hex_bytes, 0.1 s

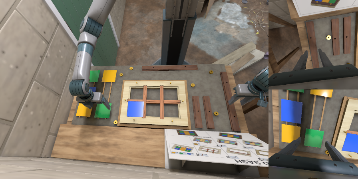R -321 789 294, 0 100 0, 100 0 -7, 110. L 456 789 284, 0 100 0, -100 0 9, 49. Base. Camera 881, -12 89 45, 99 13 0

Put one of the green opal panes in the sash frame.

7FC81183580080080023A8008008008008008009E5800800800
